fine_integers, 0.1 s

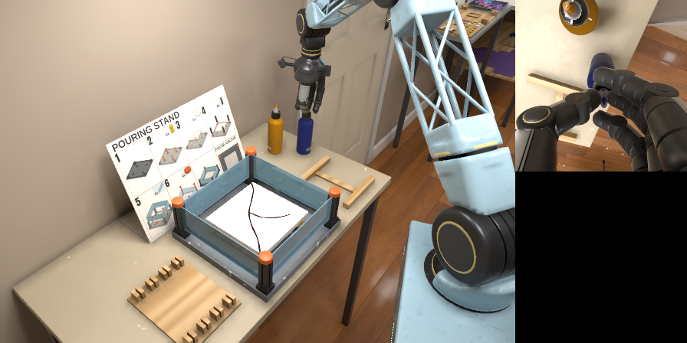R 535 -599 184, 0 0 -100, -4 -100 0, 6, tips 0 -12 174, 30 -1 174, 0 17 178, -30 0 174. Base. Camera 251 622 897, 27 -73 -62, -94 -35 0
53538,-59946,18446,31363,-614,63,571,0,-1194,17397,3034,-67,17436,0,1707,17844,-3034,37,17409,0,0,0

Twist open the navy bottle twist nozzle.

53218,-59973,17829,30764,6333,57,0,0,62,16811,3034,-77,17439,0,-90,17244,-3034,77,17421,16,-3,-1
